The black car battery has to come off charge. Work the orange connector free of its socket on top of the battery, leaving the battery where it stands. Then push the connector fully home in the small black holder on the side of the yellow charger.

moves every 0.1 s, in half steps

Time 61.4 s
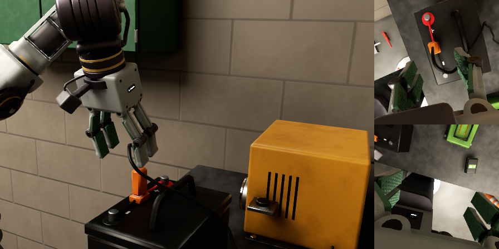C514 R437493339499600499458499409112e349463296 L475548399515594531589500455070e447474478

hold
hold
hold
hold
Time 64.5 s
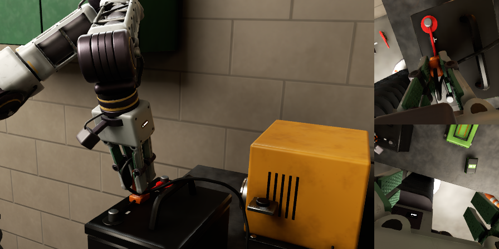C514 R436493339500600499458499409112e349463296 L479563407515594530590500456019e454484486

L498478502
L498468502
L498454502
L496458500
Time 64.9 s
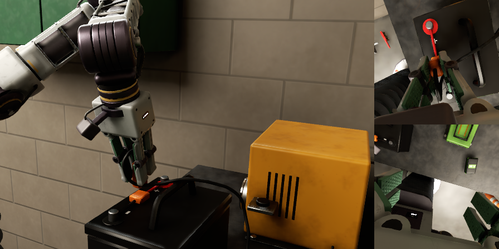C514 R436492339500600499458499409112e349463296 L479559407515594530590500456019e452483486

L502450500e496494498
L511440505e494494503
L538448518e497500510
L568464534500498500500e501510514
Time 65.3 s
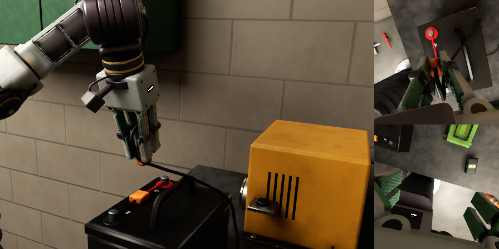C514 R436493338500600499458499409112e349463296 L483548409515594530590500456019e451482488

L587482544e508518515
L593492547e511520511
L593496547e513520507
L591498545e512520503
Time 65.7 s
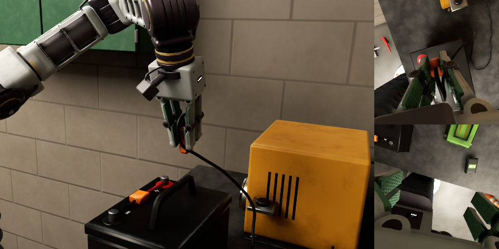C514 R437493339500600499458499409112e349463296 L502546419513594530591501458019e452486492

L591498543e514518497
L591498543502498496500e515516492
L591498543
L593500545
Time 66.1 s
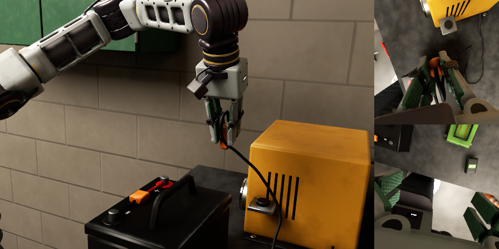C514 R436492339500600499458499409112e349463296 L522546429513594531591501459019e455489492

L591508543
L584520542
L568546536
L549570527
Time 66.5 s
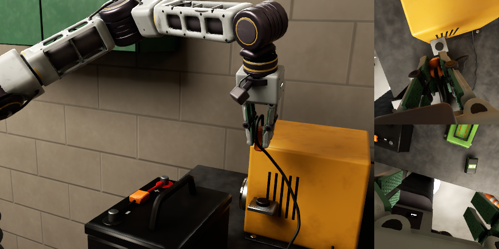C514 R437493339500600499458499409112e349463296 L540552438513594531591501459019e459493489

L526582520
L509580511
L501566506
L498546502498500500500
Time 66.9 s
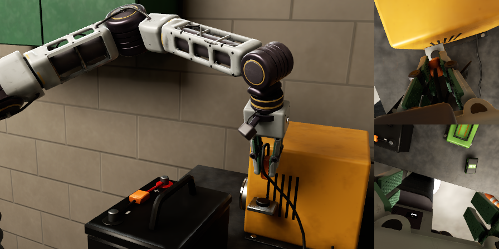C514 R437493339499600499458499409112e349463296 L545568442514594532591500458019e462499489

L498522500
hold
L496496498
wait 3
L496494498
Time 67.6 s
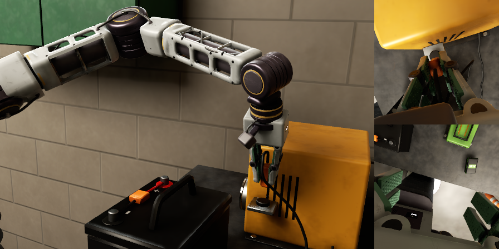C514 R436492339499600499458499409112e349463296 L545573442514594531591500458019e462500489

L494494499
hold
hold
hold
L499506508
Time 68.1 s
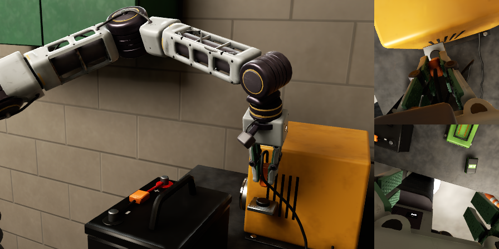C514 R436492339499600499458499409112e349463296 L544572442514594531591500458019e462500490

L500518516
L500526518
L500530516e507520505
L499526508
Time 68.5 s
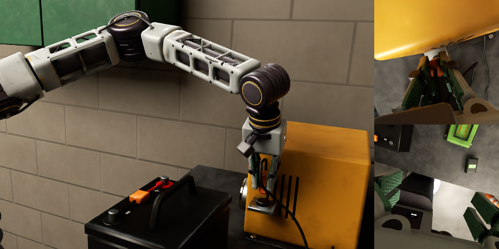C514 R436493339499600499458499409112e349463296 L545579446514594531591501458019e462503492

L496520502
L496514498
L498512498
L498512498
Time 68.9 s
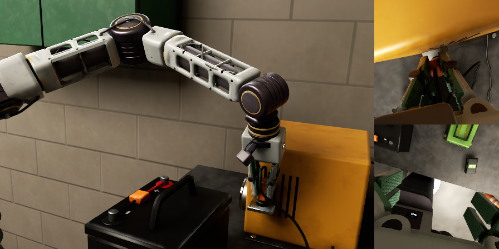C514 R436492339500600499458499409112e349463296 L545583445514594531591500458019e463504492

L496512500
L496518500
L496524500
L496532500
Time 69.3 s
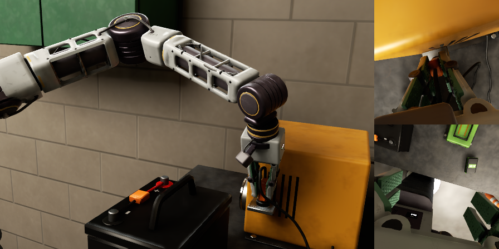C514 R436492339500600499458499409112e349463296 L545583445515594532591499458019e463504491

L496536502
L498536502
L498536502
hold
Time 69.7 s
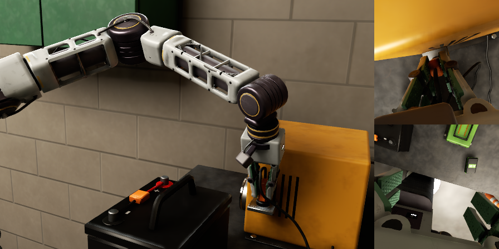C514 R436492339500600499458499409112e349463296 L545583445515594532591500458019e464504491

L496536502
L496534502
L496520502
L496506502
L496498502
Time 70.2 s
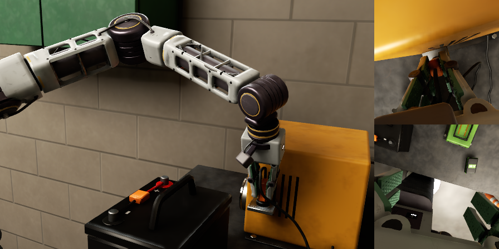C514 R436493338499600499458499409112e349463296 L545583445515594532591500458019e463504491

L496492500
L496490500
hold
hold
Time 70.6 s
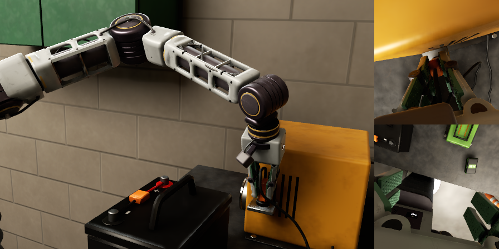C514 R437493339499600499458499409112e349463296 L545583445514594532591500458019e463504492

hold
R496498498
hold
L496496500500500500500
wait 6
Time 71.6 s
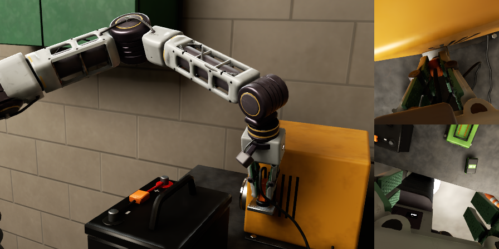C514 R437493339499600499458499409112e349463296 L545583445515594532591500458019e463504492

hold
L496496500500500500515
hold
hold
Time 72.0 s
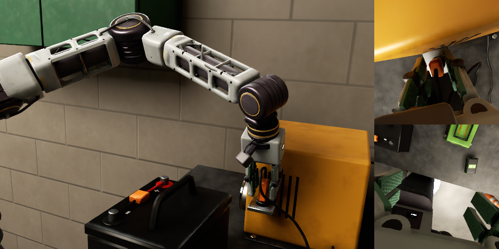C514 R437493339499600499458499409112e349463296 L545583446514594532591500458034e463504492

hold
L498496498500500500536
R496498498 L495482494
L491458489498500500500
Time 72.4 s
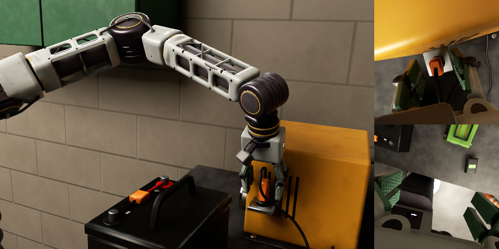C514 R437493339499600499458499409112e349463296 L545581445514594531591500458069e463504492

L488434481
L484422475500500500500
L483414472
L483412472
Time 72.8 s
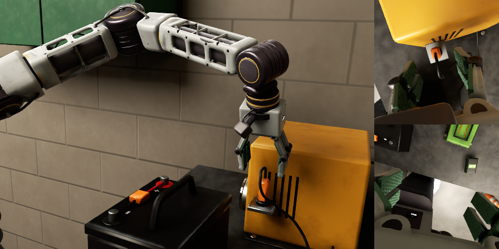C514 R436493339500600499458499409112e349463296 L542565440514594531591500458070e461498490

L483416472
L486426475
L488450483
hold
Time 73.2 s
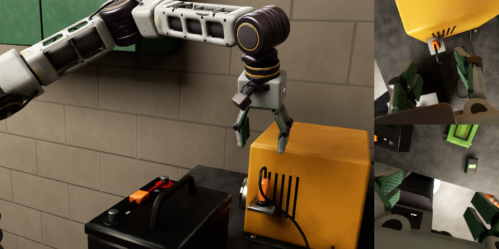C514 R436493339500600499458499409112e349463296 L540552435514594531591500458070e459492487

hold
L498498500
hold
hold
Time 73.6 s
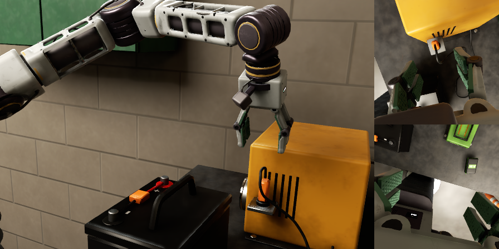C514 R437493339499600499458499409112e349463296 L540552435514594531591500458070e459492487

hold
hold
hold
hold
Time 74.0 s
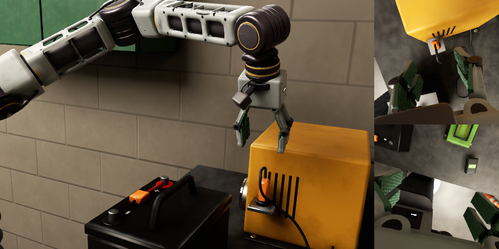C514 R436493339500600499458499409112e349463296 L540552435514594531591500458070e459492487

hold
hold
hold
hold
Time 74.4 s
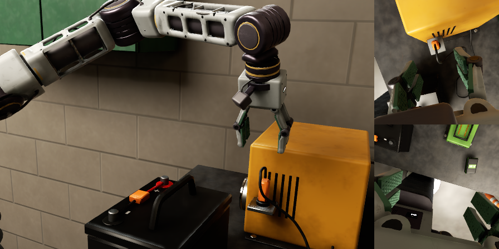C514 R436493339500600499458499409112e349463296 L540552435514594531591500458070e459492487

done
